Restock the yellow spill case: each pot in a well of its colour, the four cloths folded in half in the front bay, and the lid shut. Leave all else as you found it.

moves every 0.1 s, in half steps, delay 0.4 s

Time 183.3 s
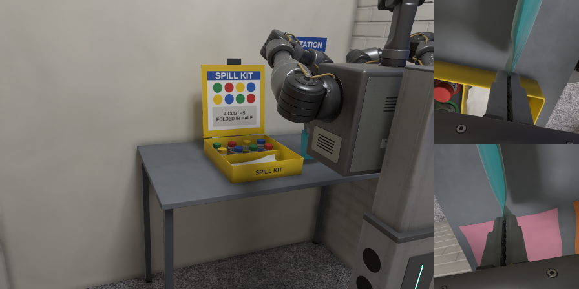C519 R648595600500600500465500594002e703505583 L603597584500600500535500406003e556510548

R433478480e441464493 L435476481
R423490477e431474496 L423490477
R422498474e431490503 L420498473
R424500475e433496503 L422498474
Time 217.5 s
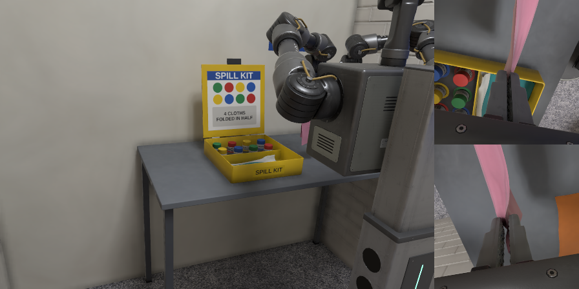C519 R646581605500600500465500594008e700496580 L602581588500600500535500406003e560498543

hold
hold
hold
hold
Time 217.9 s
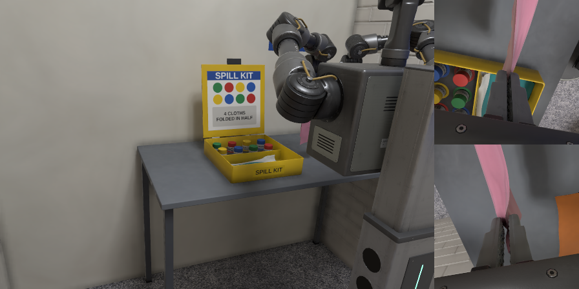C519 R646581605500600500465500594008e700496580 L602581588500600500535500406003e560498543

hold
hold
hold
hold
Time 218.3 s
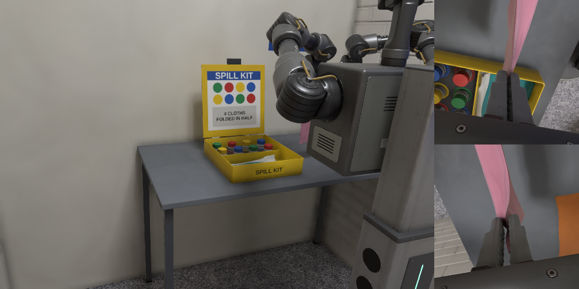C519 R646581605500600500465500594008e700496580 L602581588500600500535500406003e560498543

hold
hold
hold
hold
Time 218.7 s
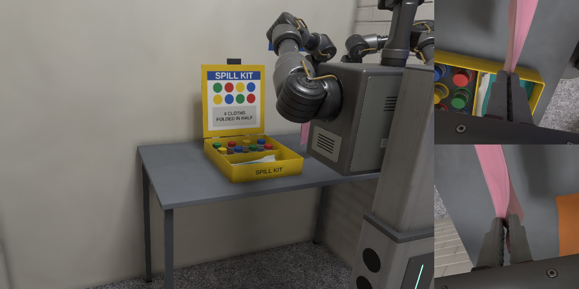C519 R646581605500600500465500594008e700496580 L602581588500600500535500406003e560498543

hold
hold
hold
hold
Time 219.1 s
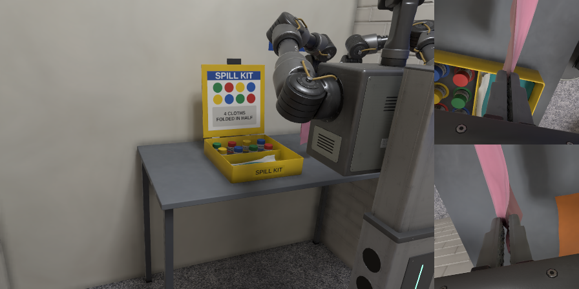C519 R646581605500600500465500594008e700496580 L602581588500600500535500406003e560498543

hold
hold
hold
hold
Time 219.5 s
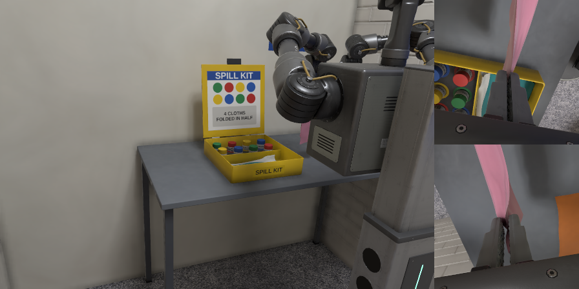C519 R646581605500600500465500594008e700496580 L602581588500600500535500406003e560498543

R490496492 L490496492
R480492484 L480492484
R466488475 L466488477
R457486467 L456486469
R449488465 L446486466
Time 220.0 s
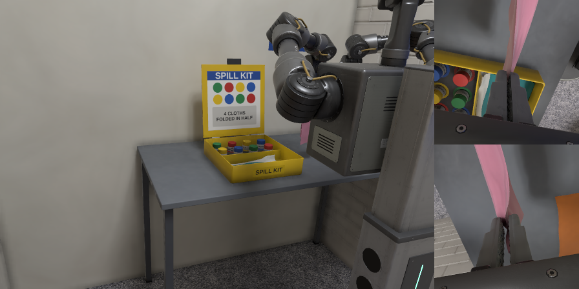C519 R646581605500600500465500594008e700496580 L602581588500600500535500406003e560498543

R445490463e456478493 L443490464
R439494463e447470487 L439494463
R435496462e442476490 L435496462498498499500
R431498460e441490498 L433498461
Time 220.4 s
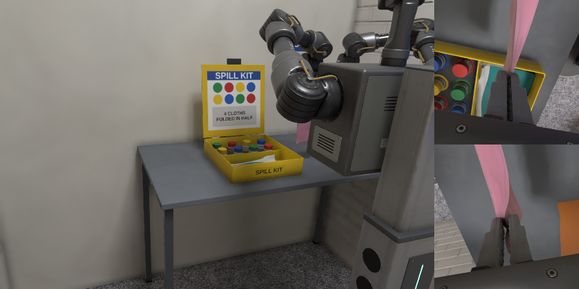C519 R640579601500600500465500594008e696494580 L595579584500600500535500406003e551495542

R430500460e441496500 L431500460500500500500
R431502460e439498497 L431500460
R433500461e441500493 L431500460
R433500461e439500491 L431498460
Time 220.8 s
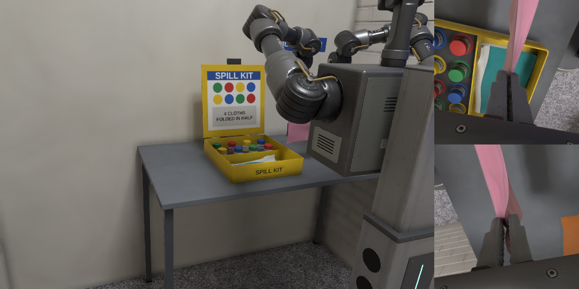C519 R628578593500600500465500594008e685490579 L583578576500600500535500406003e536493538

R431500460e438500490 L431498460
R433500461e436500488 L433500461
R431500460e436500483 L433502461e442492454
R431498462 L431500460e451480446
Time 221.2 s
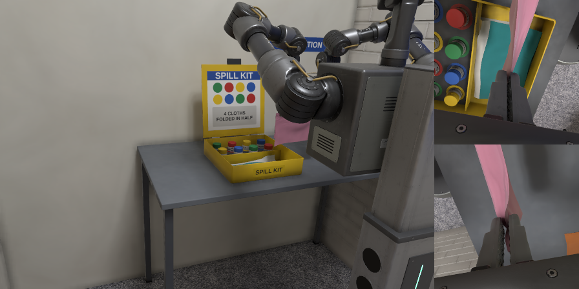C519 R613578585500600500465500594008e672489578 L568578568500600501535500406003e521492532

R431498460 L431498460e455478443
R433500461 L433498461
R433502461 L433500461
R435504462 L435504462
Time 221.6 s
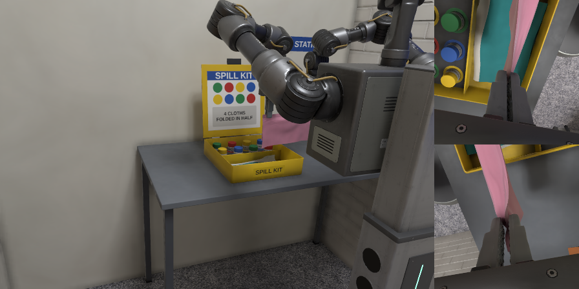C519 R599578577500600500465500594008e658489576 L554578561500600500535500406003e507492523

R442510462 L441510464
R459524466 L459524466
R480538474 L480538472
R497546480 L497546480e487522502
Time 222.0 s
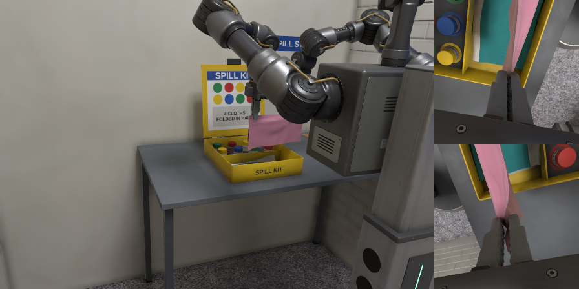C519 R584578569500600500465500594008e644490571 L540578552500600500535500406003e496490512

R505550485 L505548485e494522511
R507542488 L507542488e495520513
R506530489 L506532489
R503516492 L503516492
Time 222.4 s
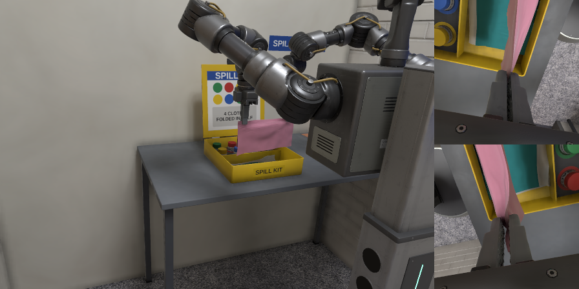C519 R575583562501600500465500594008e634494568 L530583545500600501535500406003e488494505

hold
hold
hold
L500500500
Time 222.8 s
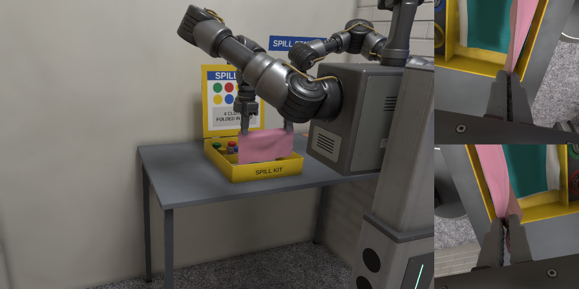C519 R576591560500600500465500594008e633499570 L531591543500600500535500406003e487498507

hold
hold
hold
hold
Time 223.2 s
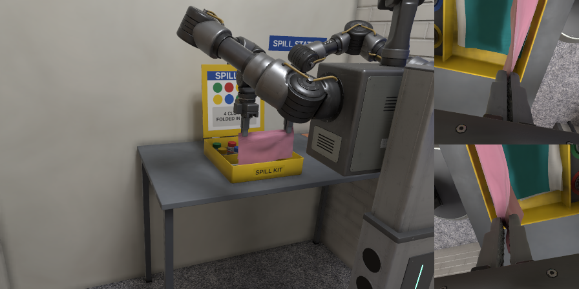C519 R576592559500600500465500594008e632500570 L531592542500600500535500406003e487498508

hold
hold
hold
hold
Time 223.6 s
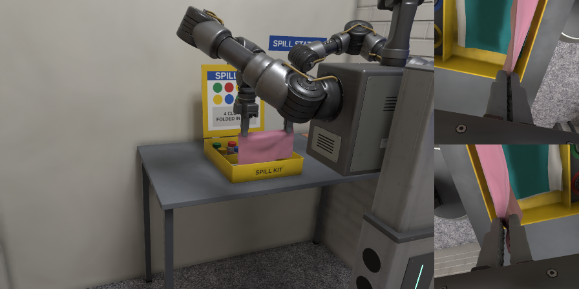C519 R576592559500600500465500594008e632500570 L531592542500600500535500406003e487498508

hold
R504510495 L504510495
R506522489 L506522489
R509534486 L507534488
R507540488499502502500 L506538489
R502540501496502501500 L501540503496500499500
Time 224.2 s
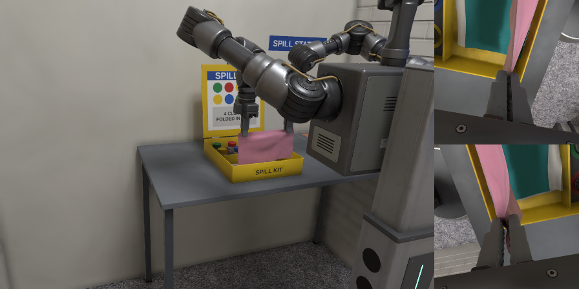C519 R576592559500600500465500594008e632500570 L531592542500600500535500406003e487498508

R496538516492500499500 L496538516492500497500
R492534527492500499500 L493534525492500497500
R492534529492500499500 L490532526494500498500
R492532527492500497500 L490532526492500497500
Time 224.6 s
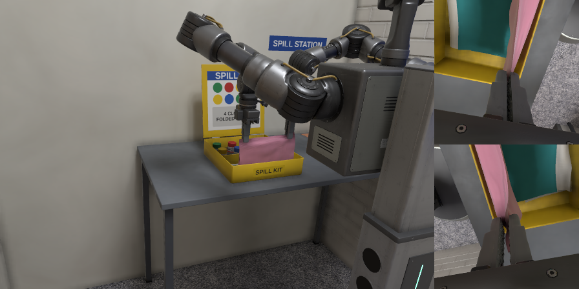C519 R577598557500600500465500594008e632504572 L532598540500600500535500406003e486503510

R490530526492500497497 L490532526492500497500
R490530528492500499500 L490530528492500497500
R490530528494500500500 L489530530494500498500e511518521
R493528525492500499500 L492526529492500497500e515514523
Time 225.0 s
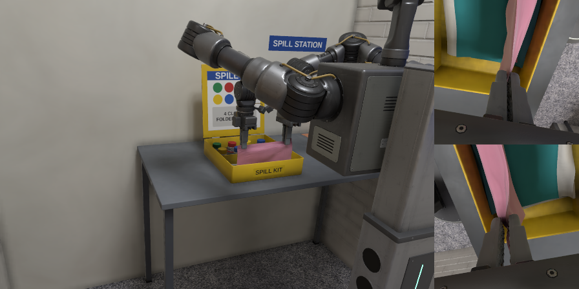C519 R576606561500600494465506594004e632511575 L531606545502600495535495406003e487509514

R493522521490500498500 L494522523491500497500
R493520519490502498500 L493520521491500495500
R491520518490502498505 L490520522491500497500
R491520518490500498500 L490520522491500497500
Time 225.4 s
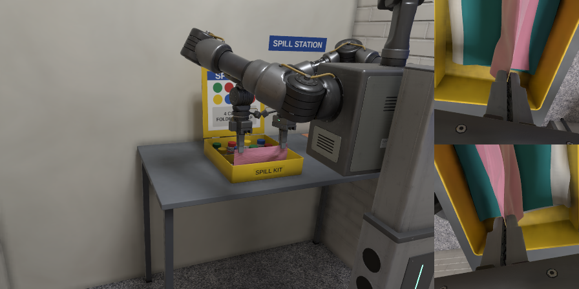C519 R574612567502599488465511593002e630517575 L529613550504599489535489407003e489514519

R493518519490500498500 L491518524491500497500
R493518519490500498500 L492520523491500497500
R493518519488500498500 L492518523491500497500
R493520519488500498500 L492518523491500497500
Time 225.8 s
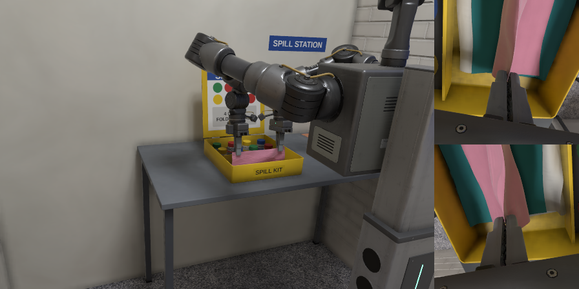C519 R572617571503598481466519592002e627522575 L527617555507598482534481408003e492517524

R493520519490502498500 L492518523491500497500
R493520519491502497500 L492518523491500497500
R494514517492500497500 L493516519492500497500
L496508511496500499500
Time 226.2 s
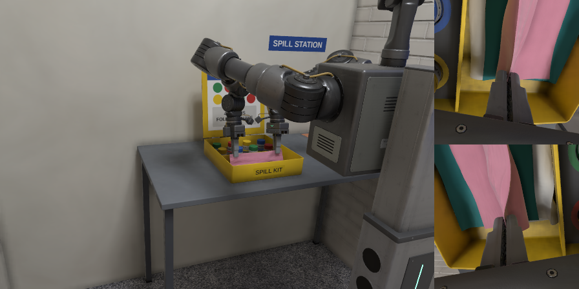C519 R571621575504596473466527590002e623528573 L526621560509596475534474410003e497521529

R499502502 L497504503498500499500
hold
L503498499
hold
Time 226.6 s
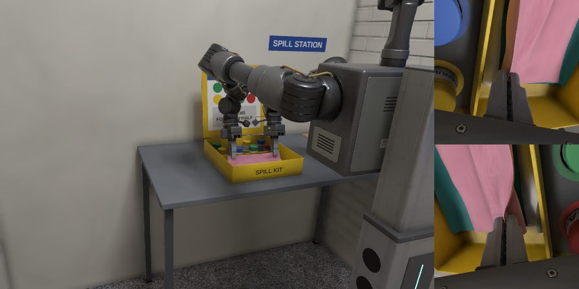C519 R569625579505594466467534588002e617534569 L524625565512594469533467412003e503526534

hold
hold
R499488502502500501500 L500488500504500501500
R499476504506500502500 L499476502508500503500
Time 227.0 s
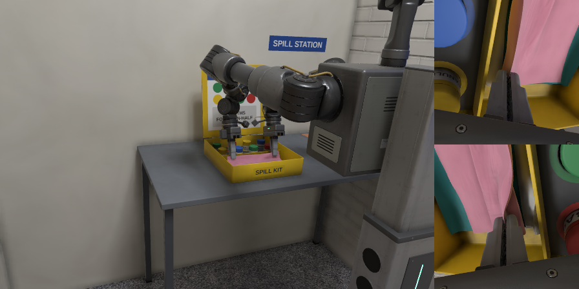C519 R569625580505594466467534588002e617535569 L524625565512594468533466412003e504526535

R500464506510500502500 L499464502509500503500
R499458508514500503500 L499458502511500504500
R497454508514498503500 L499454504513500505500
R497454508515498501500 L499452504513500505500e485456476
